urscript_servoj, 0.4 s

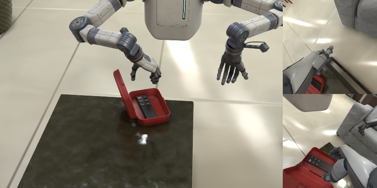R joints 57 43 -63 106 98 -91 -49, 319 -103 507, -14 -22 -97, -39 91 -15, 63, tips 15 8 125, 21 86 125, 4 86 125, -13 86 122, -27 88 109. L joints 76 64 -79 113 94 -96 -148, 376 234 531, 42 -21 -88, 87 -20 46, 0, tips 64 -96 80, 23 -80 105, 5 -84 111, -11 -62 121, -32 -54 108. Torso joints 178. Camera 1722 64 1420, -81 -10 -58, -11 99 -1
servoj([1.0030, 0.7432, -1.1055, 1.8554, 1.7128, -1.5928, -0.8517]) # right
rq_move(88) # right
set_thumb([0.015, 0.008, 0.125]) # right
set_index([0.021, 0.086, 0.125]) # right
set_middle([0.004, 0.086, 0.125]) # right
set_ring([-0.013, 0.086, 0.122]) # right
set_little([-0.027, 0.088, 0.109]) # right
servoj([1.3324, 1.1181, -1.3803, 1.9696, 1.6376, -1.6817, -2.5787]) # left
rq_move(255) # left
set_thumb([0.064, -0.096, 0.080]) # left
set_index([0.023, -0.080, 0.105]) # left
set_middle([0.005, -0.084, 0.111]) # left
set_ring([-0.011, -0.062, 0.121]) # left
set_little([-0.032, -0.054, 0.108]) # left
set_torso([0.178])

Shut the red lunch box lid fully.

servoj([0.9975, 1.0150, -0.9496, 1.9321, 1.8227, -1.6192, -1.0545]) # right
rq_move(89) # right
set_thumb([0.015, 0.007, 0.124]) # right
set_index([0.023, -0.081, 0.105]) # left
set_little([-0.032, -0.053, 0.108]) # left
